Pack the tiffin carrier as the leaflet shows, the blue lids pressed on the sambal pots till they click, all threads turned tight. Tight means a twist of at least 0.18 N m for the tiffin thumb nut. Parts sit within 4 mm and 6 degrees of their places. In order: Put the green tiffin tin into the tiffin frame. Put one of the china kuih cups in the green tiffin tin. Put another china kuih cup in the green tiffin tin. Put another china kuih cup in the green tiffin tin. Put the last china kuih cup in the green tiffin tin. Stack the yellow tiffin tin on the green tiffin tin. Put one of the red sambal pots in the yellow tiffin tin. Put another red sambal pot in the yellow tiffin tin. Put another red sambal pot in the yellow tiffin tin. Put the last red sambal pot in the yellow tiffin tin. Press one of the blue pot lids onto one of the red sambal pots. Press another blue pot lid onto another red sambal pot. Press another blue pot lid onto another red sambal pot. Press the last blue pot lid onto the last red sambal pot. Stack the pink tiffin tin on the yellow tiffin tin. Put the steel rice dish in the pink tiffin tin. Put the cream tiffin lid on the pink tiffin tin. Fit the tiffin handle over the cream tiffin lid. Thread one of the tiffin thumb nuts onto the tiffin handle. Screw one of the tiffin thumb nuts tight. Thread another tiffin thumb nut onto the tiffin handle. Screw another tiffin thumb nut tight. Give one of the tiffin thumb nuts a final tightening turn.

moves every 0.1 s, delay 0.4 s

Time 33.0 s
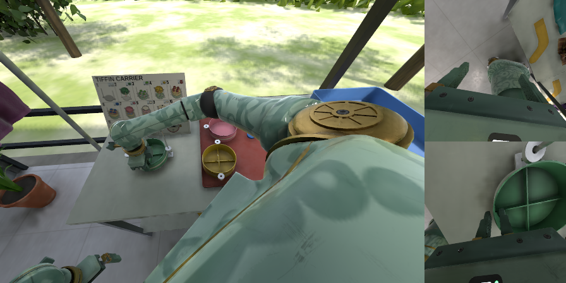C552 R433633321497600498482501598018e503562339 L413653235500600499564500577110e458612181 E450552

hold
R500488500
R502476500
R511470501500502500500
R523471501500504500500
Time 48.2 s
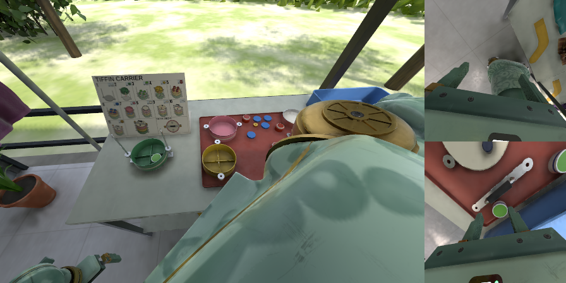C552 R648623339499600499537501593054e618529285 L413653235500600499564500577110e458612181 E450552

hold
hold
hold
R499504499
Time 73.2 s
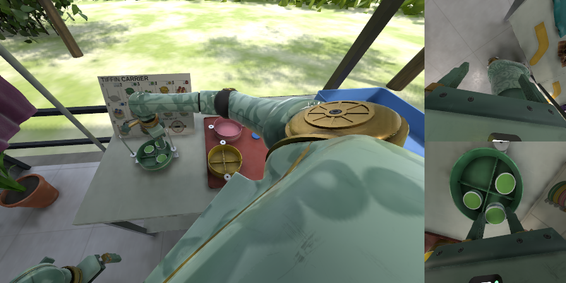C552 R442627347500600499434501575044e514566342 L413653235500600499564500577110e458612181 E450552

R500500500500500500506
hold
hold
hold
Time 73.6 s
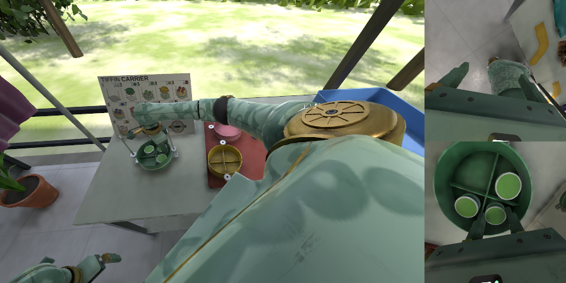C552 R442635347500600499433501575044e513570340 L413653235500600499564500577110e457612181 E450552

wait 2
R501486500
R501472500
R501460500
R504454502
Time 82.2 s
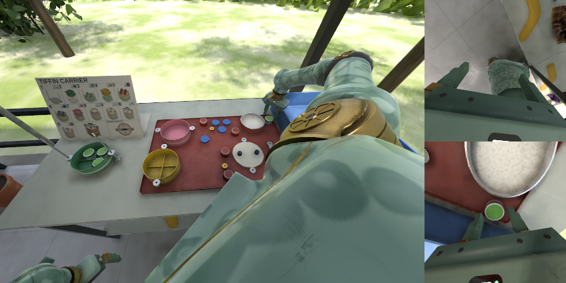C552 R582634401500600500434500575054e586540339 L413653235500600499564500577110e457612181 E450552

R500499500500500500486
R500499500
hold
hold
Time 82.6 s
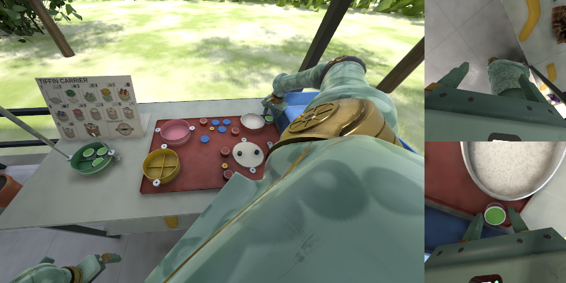C552 R582637401500600500434500575054e585542340 L413653235500600499564500577110e457612181 E450552

R500499499500500500495
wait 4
R500486500
R499473500
R495469498
R488471496
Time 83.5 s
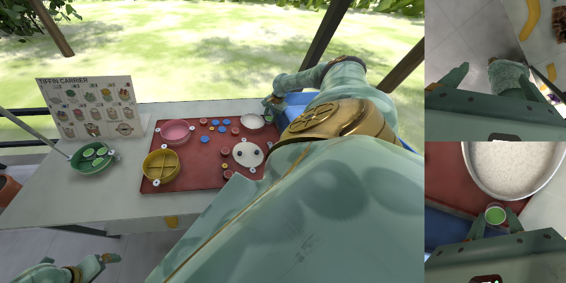C552 R582637400500600500434500575044e585542340 L413653235500600499564500577110e457612181 E450552

R474474492
R460476488
R452479486
R449483485
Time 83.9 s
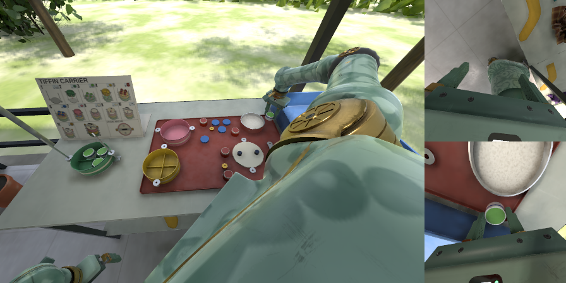C552 R581629400500600500434500575044e588536338 L413653235500600499564500577110e457612181 E450552

R448486484
R447488484
R447488485
R447489485
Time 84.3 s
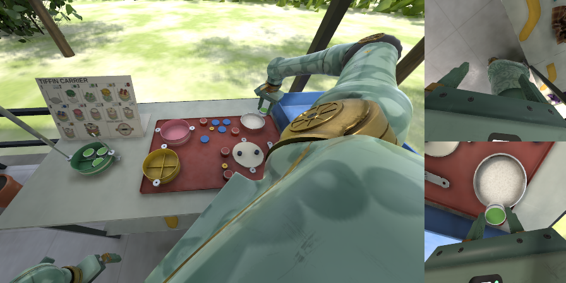C552 R566618396501600500434500575044e591530336 L413653235500600499564500577110e457612181 E450552

R448490484
R447489483
R448488483
R448488482
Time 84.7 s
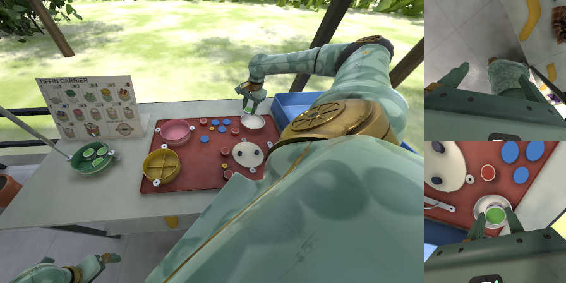C552 R544613389501600500434501575044e588533338 L413653235500600499564500577110e457612181 E450552

R448487481e472515513
R449485480500501501500e468513513
R450483479e466512512
R452483478
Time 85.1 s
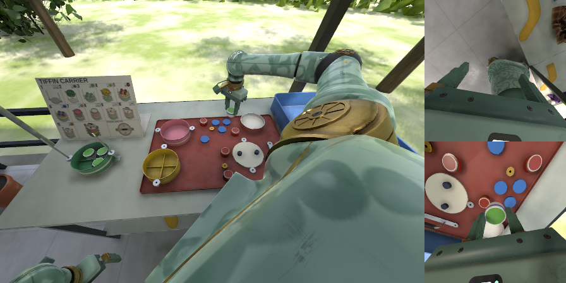C552 R521608382501600500434501575044e581541343 L413653235500600499564500577110e457612181 E450552

R453481478
R453479476
R455478474
R457476473499500500500
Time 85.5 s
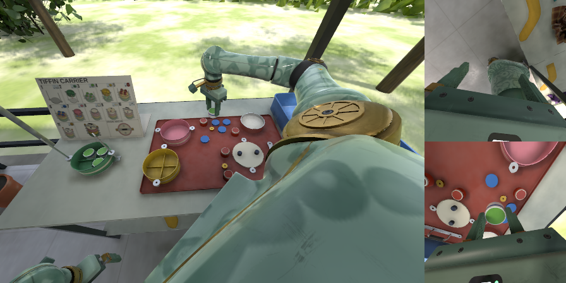C552 R499602374500600500435500576044e567547348 L413654235500600499564500577110e457612181 E450552

R459474473
R460473472
R461474471
R460474470
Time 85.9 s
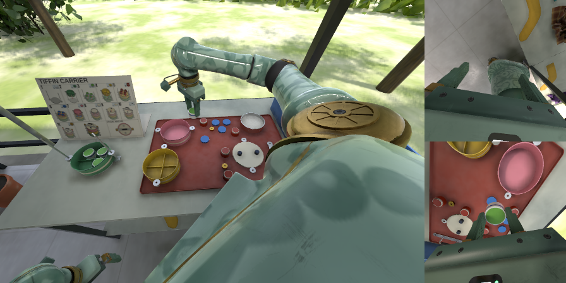C552 R479593364500600500434500575044e550549352 L413653235500600499564500577110e457612181 E450552

R459477470
R457480469
R457489471
R459499474
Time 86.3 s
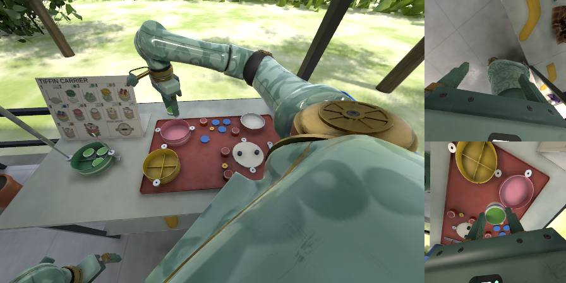C552 R462582352501600499434501575044e532543353 L413653235500600499564500577110e457612181 E450552

R462509478
R467517482e470515483
R480521489
R492521495
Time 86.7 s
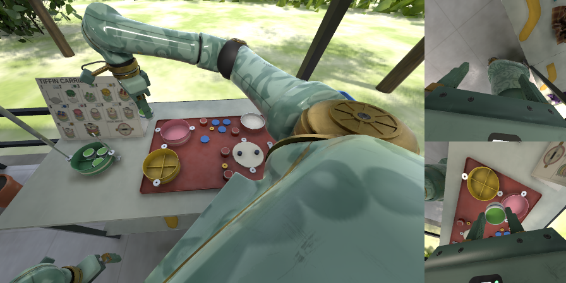C552 R444575340501600499434501575044e513536350 L413654235500600499564500577110e458612181 E450552

R499513499
hold
hold
hold
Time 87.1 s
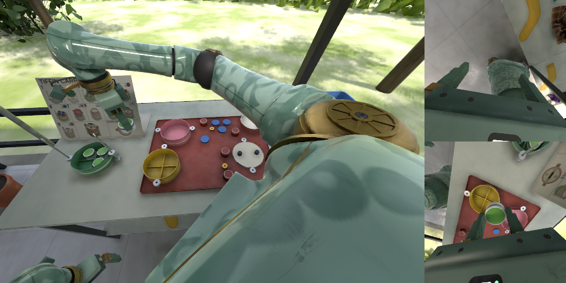C552 R430581332501600499434501575044e500540343 L413654235500600499564500577110e458612181 E450552

hold
hold
R501500500
hold
hold
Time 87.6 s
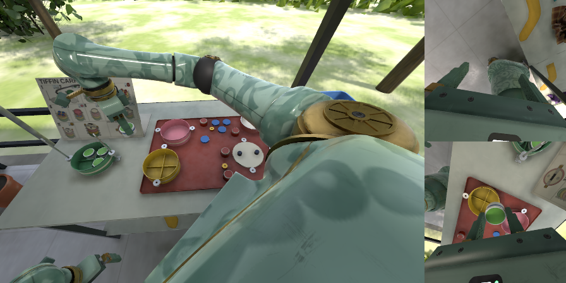C552 R429584331501600499434501575044e500543342 L413654235500600499564500577110e457612180 E450552

R501499500
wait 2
B502502500
B505505500
B509509500
B512512500
B515515500
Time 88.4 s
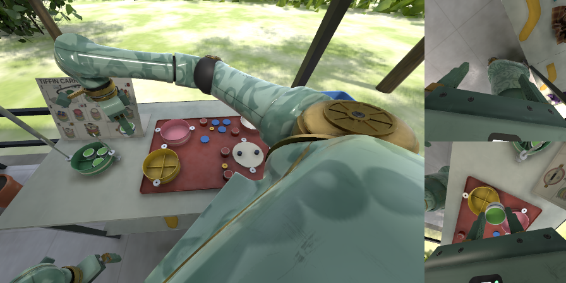C552 R430584332501600499434501575044e500543343 L413654235500600499564500577110e457612180 E450552

B518518500
B521522500
B523524500
B525526500
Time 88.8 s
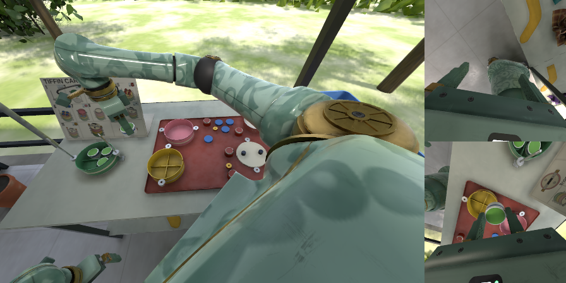C552 R430584332501600499434501575044e501543343 L413654235500600499564500577110e459612181 E450552

B527527500
B528528501
B528528501
B529529500
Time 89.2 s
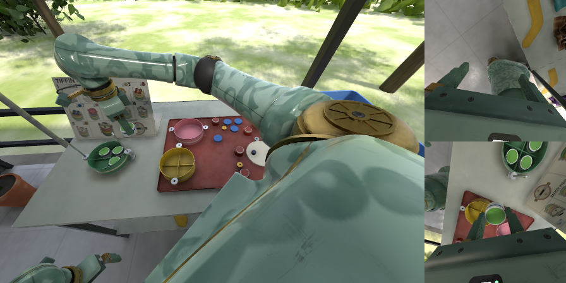C552 R430584332501600499434501575044e502543343 L413654235500600499564500577110e459612181 E450552

B529529500
B527528500
B526527500
B525526500
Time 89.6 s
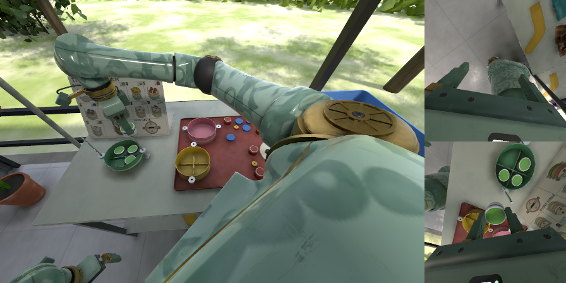C552 R430584332501600499434501575044e502543343 L413654235500600499564500577110e460612181 E450552

B523523500
B521521500
B518518500
B515515500
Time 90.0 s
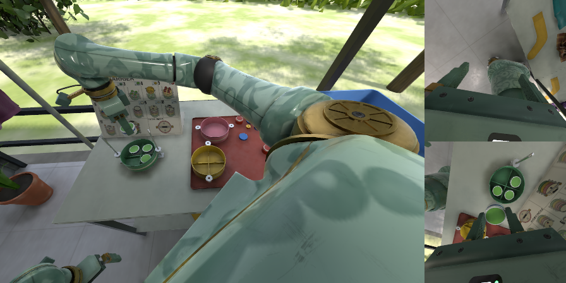C552 R430584332501600499434501575044e502543343 L413654235500600499564500577110e459612181 E450552

B511511500
B508508500
B504505500
hold
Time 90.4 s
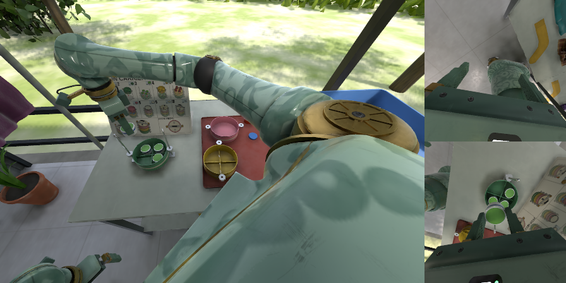C552 R430585332501600499434501575044e501543343 L413654235500600499564500577110e459612181 E450552

hold
hold
hold
hold
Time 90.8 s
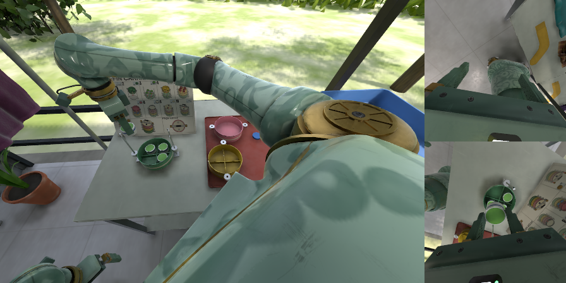C552 R430585332501600499434501575044e500543343 L413654235500600499564500577110e458612181 E450552

hold
hold
R500504499
R500509498
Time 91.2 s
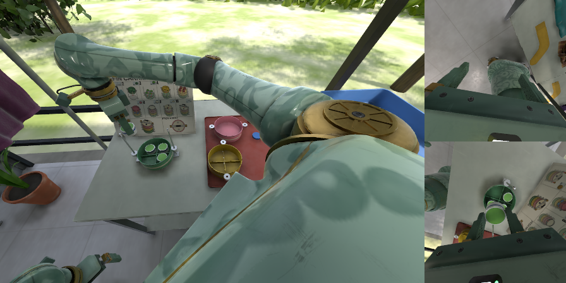C552 R430585332501600499434501575044e500543343 L413654235500600499564500577110e458612180 E450552

R500514499500500501500
R500517500
R500524500
R500530499
R500536500
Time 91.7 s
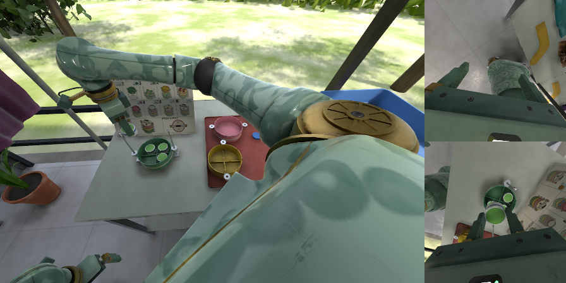C552 R430586331501600499434501575044e500544342 L413654235500600499564500577110e457612180 E450552

R500540500
R501541500
R501542500
R500541500
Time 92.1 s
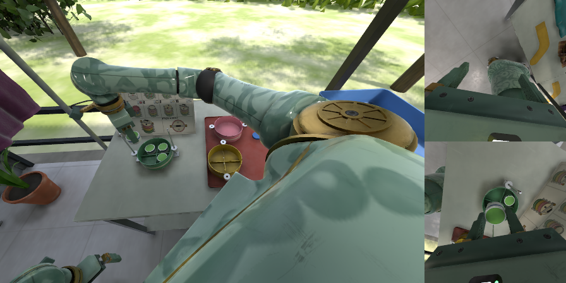C552 R430597331500600499434501575044e501551342 L413654235500600499564500577110e457612180 E450552

R500540500
R500536500
R500530500
R500524500
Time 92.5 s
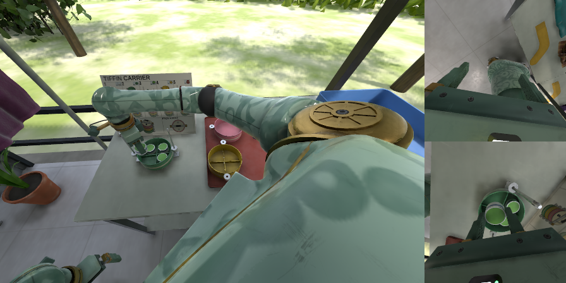C552 R430615331500600499435501576044e502562338 L413654235500600499564500577110e457612180 E450552

R501517500
R501509500
R500503499500500500510
R500500500500500500506
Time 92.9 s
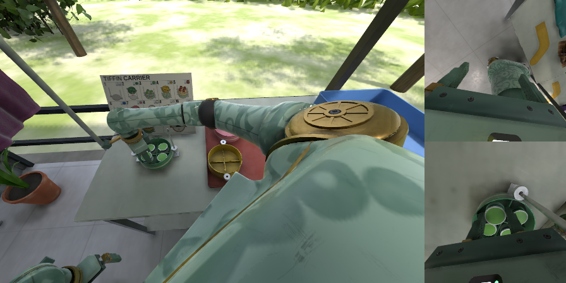C552 R429631331500600499435501576044e502569334 L413654235500600499564500577110e457612180 E450552

hold
hold
hold
hold
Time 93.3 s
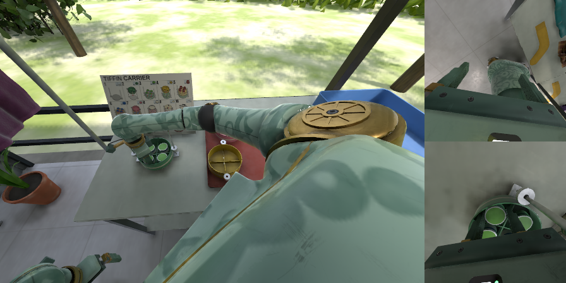C552 R429636331500600499435501576054e501572333 L413654235500600499564500577110e457612181 E450552

hold
hold
hold
R500499499
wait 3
R500487499
R502473499
R510465500500497500500
R520464500500493500500
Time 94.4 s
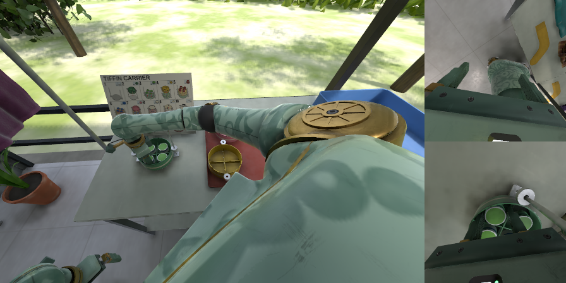C552 R429635331500600499435501576050e502571333 L413654235500600499564500577110e457612181 E450552

R533468500500488499500
R544472500500484499500
R550480500500483499500
R553485500500484499469
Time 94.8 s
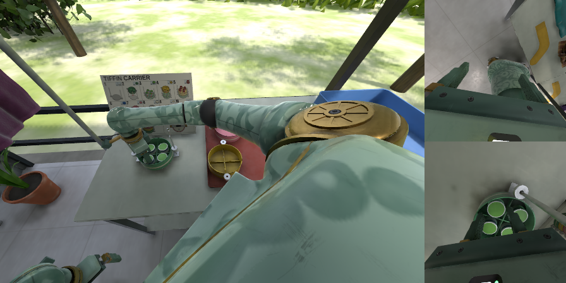C552 R431626331499600499433500574050e504568336 L413654235500600499564500577110e458612181 E450552

R555489500499486499500e550495513
R556491500499488499500e552495509
R556493501500489499500
R556495501500490499500
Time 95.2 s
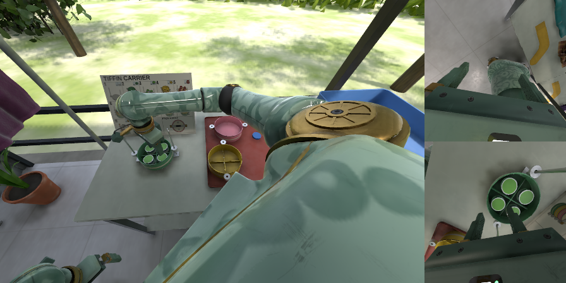C552 R448614331499600500419500559050e519563346 L413654235500600499564500577110e457612181 E450552

R557497501499490499500
R556498501499490499500
R556499501500490499500
R556501502500489499500
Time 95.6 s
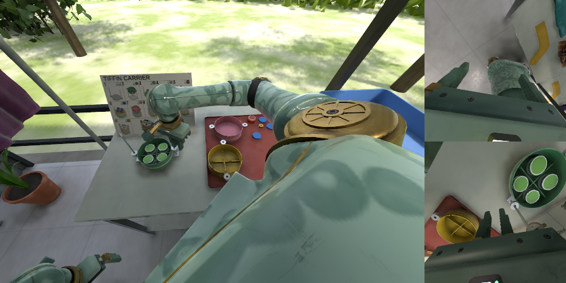C552 R471610332499600500410500543019e541560350 L413654235500600499564500577110e457612180 E450552

R555504502500488499500
R554507501500487499500
R553512501500485499500
R551517501500483499500
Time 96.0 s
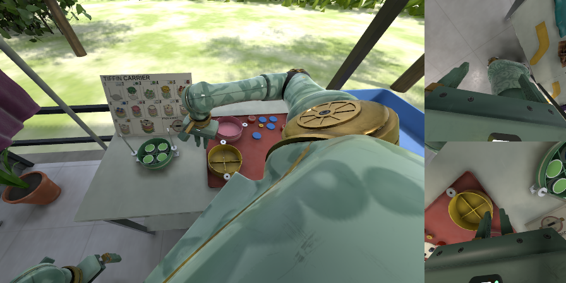C552 R495609332500600499404500529019e566553348 L413654235500600499564500577110e457612180 E450552

R545521501500484500500
R536523501500486500500
R521522500500491500500
R509520500
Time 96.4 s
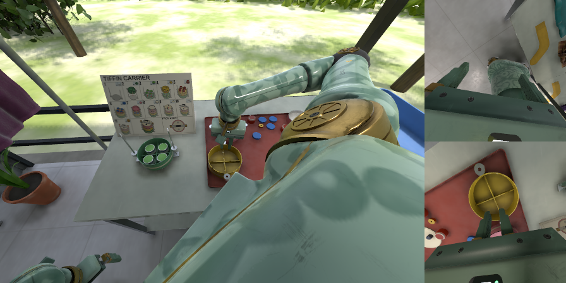C552 R518612333500600499401500511019e586536340 L413654235500600499564500577110e457612180 E450552

R502512500500499499500
hold
R500500500500500500500
hold
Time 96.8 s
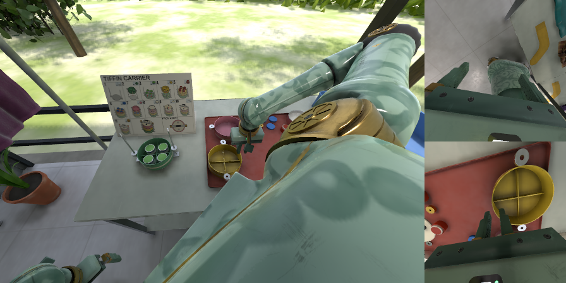C552 R533622333500600500400500491019e593526334 L413654235500600499564500577110e457612181 E450552

hold
R501505499
R501511499499501500500
R501515499
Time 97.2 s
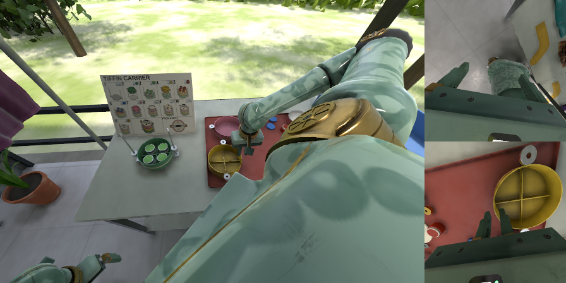C552 R533625333501600499401501490019e592528335 L413654235500600499564500577110e457612181 E450552

R501515500
R500514500
R500512499
R500507499
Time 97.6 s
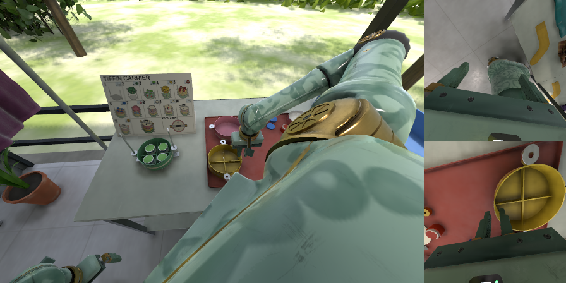C552 R534628333501600499400501491019e591529335 L413654235500600499564500577110e457612181 E450552

R500502500
hold
R500500500500500500481
hold
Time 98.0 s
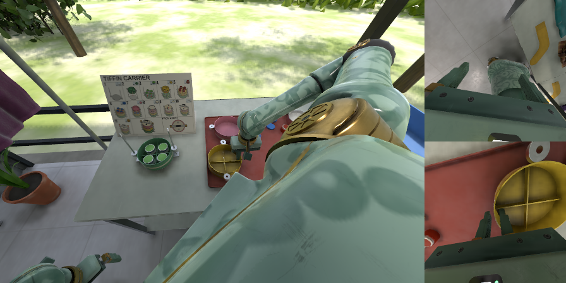C552 R534634333501600498400501491019e590533337 L413654235500600499564500577110e457612180 E450552

hold
hold
hold
hold
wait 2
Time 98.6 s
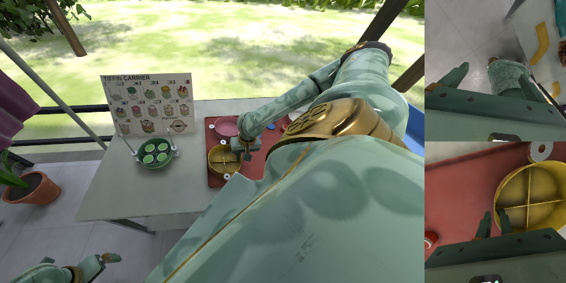C552 R534635333501600498400501491014e590534337 L413654235500600499564500577110e457612180 E450552

R500489500
R498479500500501500500
R490473499500505500500
R482470498500510500500
R473465498500514500500
R467462497500517501500
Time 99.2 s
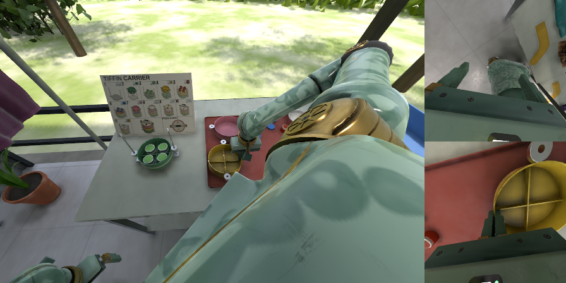C552 R534633333501600498400501491003e590533337 L413654235500600499564500577110e457612180 E450552

R464460497500519501500
R463461497500519501500
R462460496500519501500
R461459495500519500500e465523520
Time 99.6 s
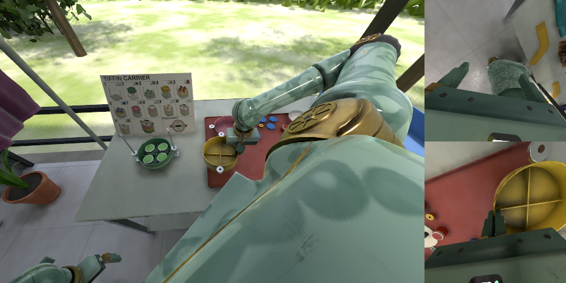C552 R527620333502600499400502504003e590531337 L413654235500600499564500577110e457612180 E450552

R462459494500519500500e458519520
R461459493500518501500e452511519
R462460491499518501500e452500518
R462461491500518500500
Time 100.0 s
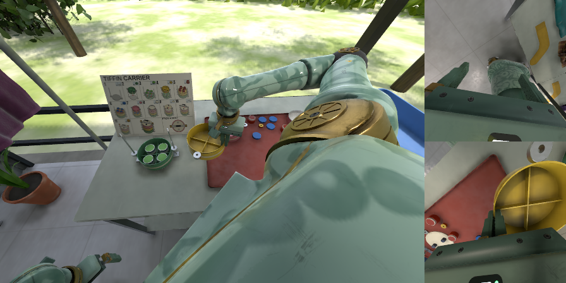C552 R511603331501600499405501532003e582540342 L413654235500600499564500577110e457612180 E450552

R459465492500518500500
R456470492500519501500
R454479492500520501500
R453488493500519501500
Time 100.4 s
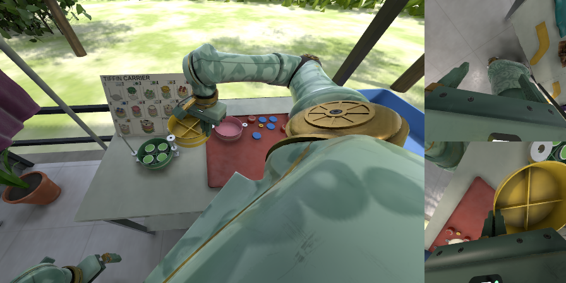C552 R495585329501600498417502556003e562544351 L413654235500600499564500577110e457612180 E450552

R451497494500519501500
R449505496501519501500
R448513496501519501500
R450518496501518502500e458513487
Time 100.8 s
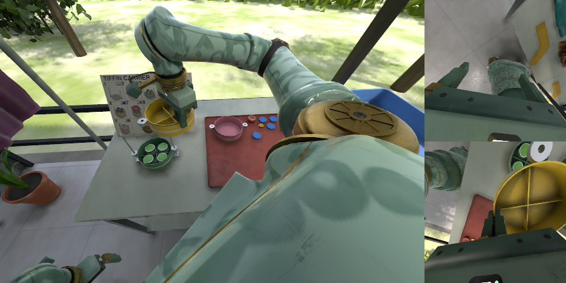C552 R476573325502600498436503577003e540537354 L413653235500600499564500577110e457612181 E450552

R457520497500516502500
R467521498500513501500
R482522499
R494522500501502501500
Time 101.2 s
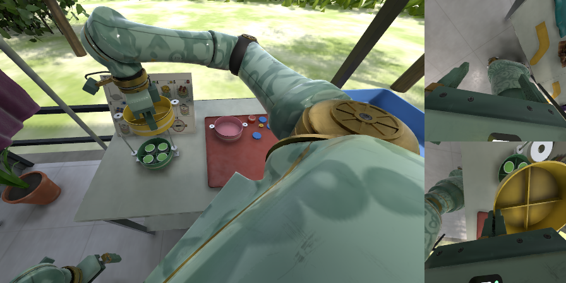C552 R455575323502600498460503592003e519535351 L413653235500600499564500577110e458612180 E450552

R500513501
R501505500
hold
hold
